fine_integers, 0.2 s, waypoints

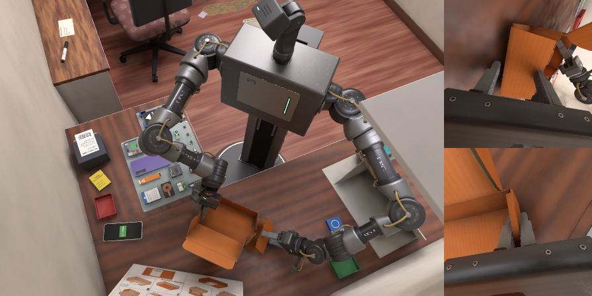R 521 -68 31, 60 2 -80, 3 -100 0, 9. L 482 213 41, 2 -81 -59, 2 -59 81, 59. Base. Camera 835 137 1352, -42 -18 -89, -44 90 3
52078,-6835,3105,-29734,-473,-9936,914,48238,21257,4090,22024,312,63,5943,0,0,0

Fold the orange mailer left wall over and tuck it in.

52187,-6775,2753,-29621,-354,-10204,0,48293,21110,4087,21871,313,159,5958,-2,0,0
